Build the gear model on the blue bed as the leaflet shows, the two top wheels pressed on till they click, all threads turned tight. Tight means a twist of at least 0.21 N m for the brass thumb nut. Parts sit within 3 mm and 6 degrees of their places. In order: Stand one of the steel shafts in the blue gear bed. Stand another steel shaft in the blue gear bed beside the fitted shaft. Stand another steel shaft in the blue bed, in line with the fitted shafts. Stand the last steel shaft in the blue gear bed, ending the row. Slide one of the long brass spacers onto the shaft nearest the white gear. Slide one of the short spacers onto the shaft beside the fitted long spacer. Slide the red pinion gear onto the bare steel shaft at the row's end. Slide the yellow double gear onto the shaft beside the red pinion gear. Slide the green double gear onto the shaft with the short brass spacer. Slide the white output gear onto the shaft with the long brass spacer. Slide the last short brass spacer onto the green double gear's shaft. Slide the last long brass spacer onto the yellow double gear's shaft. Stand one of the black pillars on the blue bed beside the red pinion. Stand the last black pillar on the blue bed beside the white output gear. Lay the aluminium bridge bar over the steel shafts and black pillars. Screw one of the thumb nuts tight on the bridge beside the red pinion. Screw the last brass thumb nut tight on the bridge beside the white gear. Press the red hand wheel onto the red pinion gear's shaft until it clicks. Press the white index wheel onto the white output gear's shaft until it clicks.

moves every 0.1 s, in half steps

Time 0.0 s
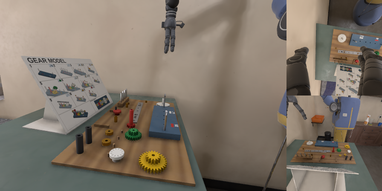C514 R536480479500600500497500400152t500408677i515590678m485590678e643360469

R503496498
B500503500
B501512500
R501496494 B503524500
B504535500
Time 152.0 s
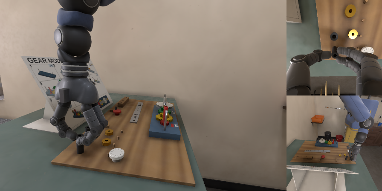C514 R460556338500600500598500480011t500482659i515516660m485515660e532400387

Rt500504500i500495500m500495500
Rt500499500i500501500m500495500
Rt500500499i500499499m500499499
R500498497t500502497i500498498m500499498
Rt500503498m500501499
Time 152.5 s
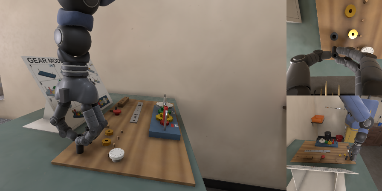C514 R460556338500600500598500480008t500482658i515514660m485512660e532400387

Rt500503499i500497499m500499499
hold
hold
R502480499
R508462501
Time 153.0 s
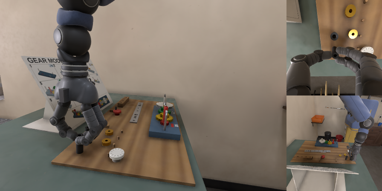C514 R460555338500600500598500480007t500483658i515514660m485513660e532400387

R538450512m500498499
R569448524
R590448534t500503499e587484563
R601450538i500497499
R608454541m500497499
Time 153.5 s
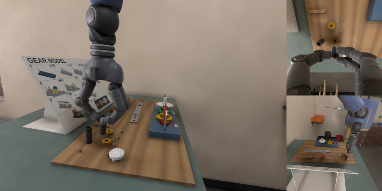C514 R478542345499600500598501480007t500484658i515514660m485512660e552394399

R607456539
R603458537i500496498
R598458538t500503498
R592462535e604520553
R586466532
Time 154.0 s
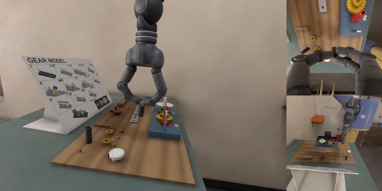C514 R504532356499600499598501480006t500484658i515513660m485512660e582395415

R580468529
R571470528
R563478523
R549488517
R533496511
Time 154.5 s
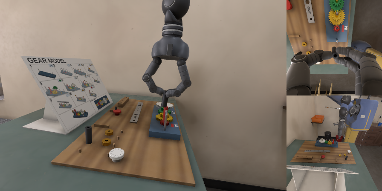C514 R522526363499600499598501480006t500484658i515513660m485512660e604402424

R515502504
R504504499
R502506499
R502504499
hold
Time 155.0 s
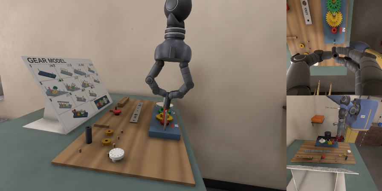C514 R524528363500600500598500480006t500484658i515513660m485512660e604403425

R503498498
hold
hold
hold
R500498500
R501500504500502497500
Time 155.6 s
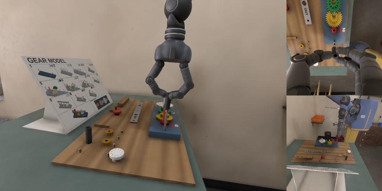C514 R524528364500600500598500480006t500484658i515513660m485512660e604403425

R502502506502502496500
R502502506502500496500
R503502505502498496500
R503502505502500496500
R503502505502500496500
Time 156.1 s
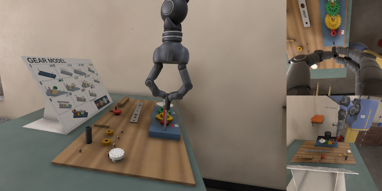C514 R524529366504600502598496480006t500484658i515513660m485512660e602401423

R501504504501500494500
R501504504
R501506502
R503506498
R503506498
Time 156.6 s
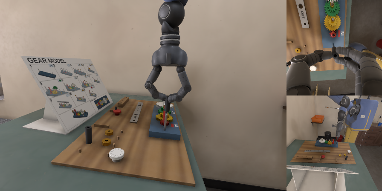C514 R524531367506600502598494480006t500484658i515513660m485512660e599401423

R502506499
R500508497
hold
R502500499
hold
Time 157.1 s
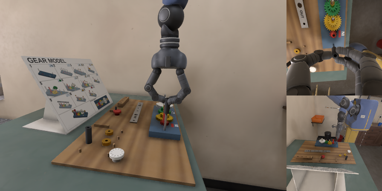C514 R524533367507600502598494480006t500484658i515513660m485512660e598402423

hold
R502500496
R502512496
R500526497
R500540497
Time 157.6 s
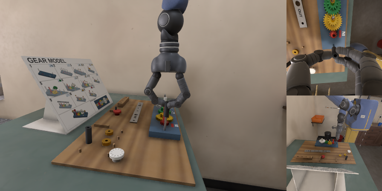C514 R524538367507600502598494480006t500484658i515513660m485512660e597403423

R502548499
R502548499
R500542497
R500530497
R503518498t500502499m500498499
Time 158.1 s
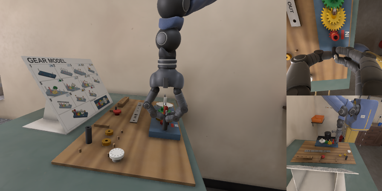C514 R524549367507600502598494480006t500484658i515513660m485512660e591408424

R503508498t500501500i500499500m500499500
Rt500499500i500501500m500501500
R500498497t500498500i500503500m500503500
Rt500497500i500504500m500504500
Rt500496500i500505500m500505500
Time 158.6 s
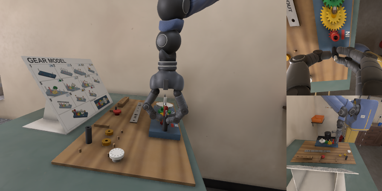C514 R524550367507600502598494480012t500481658i515516660m485515660e591409424

Rt500491500i500511500m500511500
Rt500493500i500509500
Ri500506500
hold
hold
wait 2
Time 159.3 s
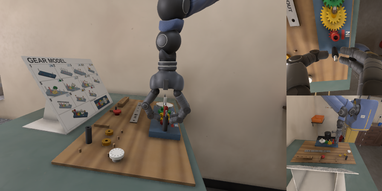C514 R524550367506600502598494480029t500473658i515525660m485525660e591409424

hold
R502480499
R500460497
R497438495500504500500e524486500
R488428494500512500500
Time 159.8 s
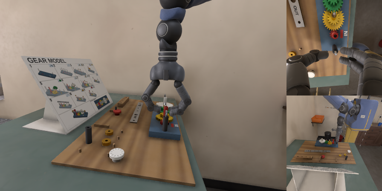C514 R523541367506600501597494478029t500473658i515525660m485525660e594406424

R470446489501532502500
R450474484501550502500
R426494479501560502500
R408504475501562502500
R404510473501562504500
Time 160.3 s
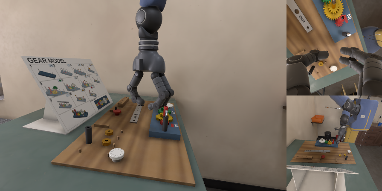C514 R505537362506600500575496434029t500473658i515525660m485525660e581399417

R408512475501560504500
R415510477501560504500
R414510476502562506500
R410512474502558506500
R401516472499554506500e424522469
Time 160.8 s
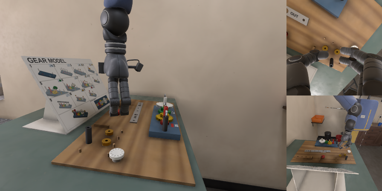C514 R480541356503600500530499405029t500473658i515525660m485525660e559397406

R403516474499556506500e426528469
R412514477501556504500e435526470
R438510483501550504500
R466508490501542504500
R487506495501530504500
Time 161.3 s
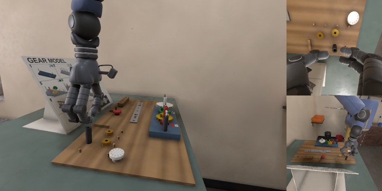C514 R462545351501600500485500401029t500473658i515525660m485525660e544402399

R496506498501518504500
R499508498
R502510499
R502506499500500500500
R503502498
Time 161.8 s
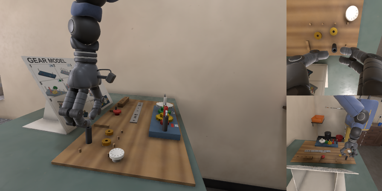C514 R462548351500600500480500402029t500473658i515525660m485525660e543404399

hold
hold
hold
R502498499
hold
R503498500
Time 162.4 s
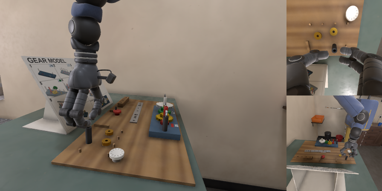C514 R462548351500600500480500402029t500473658i515525660m485525660e543404399

hold
R502498499
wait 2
R502506499
R503516498
R503526498
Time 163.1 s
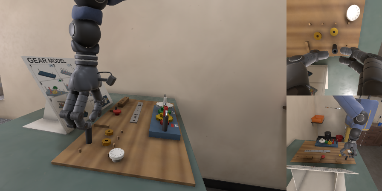C514 R462550351500600500480500402029t500473658i515525660m485525660e542405399

R502528499
R502524499
R502514499
R503506498
hold
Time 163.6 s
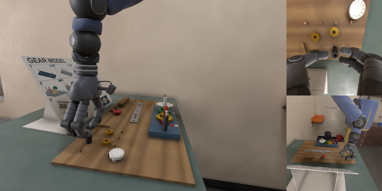C514 R462556351500600500480500402029t500473658i515525660m485525660e540408399

hold
R500496497t500505500i500496500m500496500
Rt500506500i500495500m500495500
Ri500495500
Rt500503500i500495500m500495500
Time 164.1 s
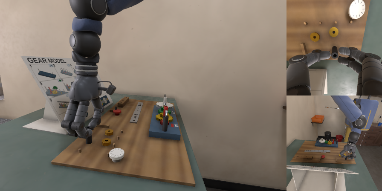C514 R462556351500600500480500402019t500479658i515520660m485520660e540408399

Rt500502500i500495500m500495500
Rt500502500i500495500
Rt500503500i500495500m500495500
Rt500504500i500495500m500495500
Rt500504500i500495500m500495500
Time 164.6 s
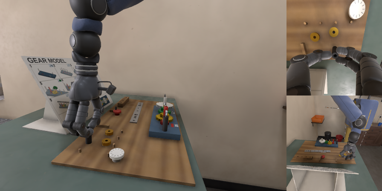C514 R462556351500600500480500402009t500482659i515514660m485514660e540408399

Rt500499500i500500499m500495500
Rt500499500i500499499m500500501
Rt500502498i500498498m500500499
Ri500497499m500500499
hold
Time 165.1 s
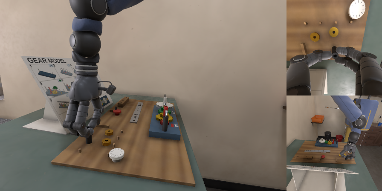C514 R462556351500600500480500402008t500482658i515514660m485512660e540408399

hold
Rm500499499
Rm500498499
hold
R502494499
Rt500503499i500497499
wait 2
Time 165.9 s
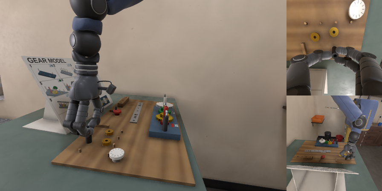C514 R462556351500600500480500402007t500483658i515513660m485512659e540408399

R503482498
R506466501500502500500
R521458519500516500500
R539460544500532500500m500498499e555504542
R557462565500538500500e576512559
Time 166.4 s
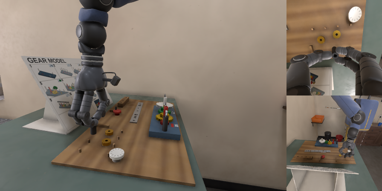C514 R466549356499600500468500405007t500483658i515513660m485512659e548406404

R569466579500536500500t500503499i500496498e591518565
R573468585502536499500e598522565
R573470585502538499500
R573470585502540499500
R573472585502542499500
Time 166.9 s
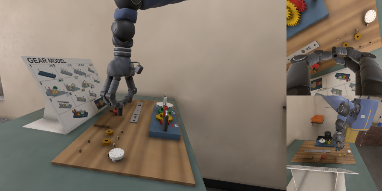C514 R484541378499600500438499422007t500483658i515513660m485512659e577413422

R573472585500542497500
R571474582500542497500e596564545
R559478569502534499500e579562535
R544482552503526498500e556550524
R539482544503524498500
